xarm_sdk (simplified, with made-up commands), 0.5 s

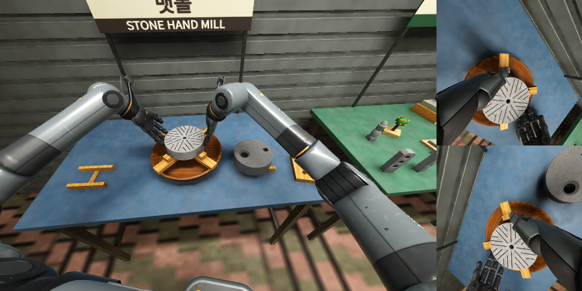R 596 185 1003, 10 94 -32, 27 -34 -90, 28, tips 57 103 74, 33 142 97, 6 153 101, -22 145 96. L 587 252 1000, 26 -92 -30, -20 -35 91, 27, tips 58 -103 74, 33 -141 99, 6 -153 101, -22 -144 97. Base. Camera 133 13 1375, 69 10 -71, 14 -99 0
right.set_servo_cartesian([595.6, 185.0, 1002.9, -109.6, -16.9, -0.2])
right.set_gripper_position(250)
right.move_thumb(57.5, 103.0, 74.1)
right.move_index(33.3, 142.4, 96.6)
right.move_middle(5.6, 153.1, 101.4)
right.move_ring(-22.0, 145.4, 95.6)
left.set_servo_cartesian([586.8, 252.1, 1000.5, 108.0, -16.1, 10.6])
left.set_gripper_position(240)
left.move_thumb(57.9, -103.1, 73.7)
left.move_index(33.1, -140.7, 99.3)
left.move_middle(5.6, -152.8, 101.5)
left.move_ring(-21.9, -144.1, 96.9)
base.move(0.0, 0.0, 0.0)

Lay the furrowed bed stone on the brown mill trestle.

right.set_servo_cartesian([587.3, 201.4, 1003.6, -102.7, -16.6, -1.5])
right.set_gripper_position(109)
right.move_index(33.0, 142.4, 96.6)
right.move_middle(5.6, 131.2, 119.3)
right.move_ring(-19.0, 115.1, 119.0)
left.set_servo_cartesian([586.3, 234.8, 998.8, 101.4, -15.9, 11.9])
left.set_gripper_position(101)
left.move_thumb(58.0, -103.1, 73.7)
left.move_index(33.1, -143.5, 95.5)
left.move_middle(5.6, -124.7, 123.5)
left.move_ring(-18.9, -118.2, 116.9)
